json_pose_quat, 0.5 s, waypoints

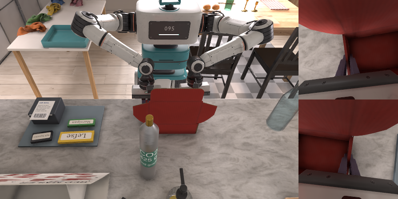R 478 -115 29, 28 0 -96, 0 -100 0, 9. L 469 112 36, 26 8 -96, 0 -100 -9, 12. Base. Camera 1107 -128 776, -71 3 -70, 2 100 2
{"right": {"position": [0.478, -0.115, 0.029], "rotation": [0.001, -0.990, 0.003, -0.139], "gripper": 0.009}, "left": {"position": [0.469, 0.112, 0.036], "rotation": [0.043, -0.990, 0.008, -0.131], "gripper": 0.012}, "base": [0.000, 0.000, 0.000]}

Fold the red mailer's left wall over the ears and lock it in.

{"right": {"position": [0.475, -0.113, 0.038], "rotation": [0.002, -0.990, 0.002, -0.139], "gripper": 0.024}, "left": {"position": [0.470, 0.113, 0.029], "rotation": [0.076, -0.989, 0.010, -0.129], "gripper": 0.013}}
